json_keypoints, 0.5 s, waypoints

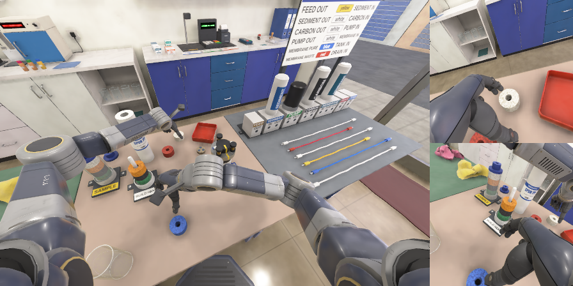R 311 157 1029, -24 25 -94, 72 69 0, 83, tips 15 -2 125, 23 96 125, 6 96 125, -10 40 66, -21 39 60. L 710 210 967, 18 -29 -94, -82 -57 2, 83, tips 15 2 125, 24 -95 126, 7 -96 126, -10 -40 66, -21 -39 60. Base. Head 0 46. Camera 115 1 1492, 70 0 -72, 0 -100 0
{"right": {"points": [339.4, 126.7, 1141.7, 273.5, 121.5, 1029.1, 348.0, 192.6, 1029.3], "thumb": [15.0, -2.3, 124.5], "index": [23.4, 95.6, 125.3], "middle": [6.5, 95.6, 125.3], "ring": [-9.8, 40.4, 66.2], "little": [-21.2, 39.0, 59.5]}, "left": {"points": [687.7, 245.1, 1079.4, 667.4, 180.6, 967.7, 752.1, 239.4, 965.9], "thumb": [15.0, 2.4, 124.9], "index": [23.8, -95.4, 125.6], "middle": [6.6, -95.9, 125.8], "ring": [-9.9, -39.9, 66.0], "little": [-21.1, -39.1, 59.6]}, "base": [0.0, 0.0, 0.000], "head": [0.001, 0.799]}

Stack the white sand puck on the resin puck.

{"right": {"points": [339.4, 126.5, 1141.8, 273.4, 121.3, 1029.2, 347.9, 192.6, 1029.4], "thumb": [15.1, -2.2, 124.5], "index": [23.3, 95.6, 125.3], "middle": [6.4, 95.8, 125.3], "ring": [-9.8, 40.4, 66.4], "little": [-20.8, 39.1, 58.9]}, "left": {"points": [733.4, 255.3, 1051.6, 719.9, 191.2, 938.6, 798.5, 258.1, 938.4], "thumb": [14.9, 2.3, 124.9], "index": [23.8, -95.6, 125.5], "middle": [6.6, -96.0, 125.8], "ring": [-10.0, -39.9, 66.0], "little": [-21.4, -39.1, 58.9]}, "base": [0.0, -0.1, 0.000]}
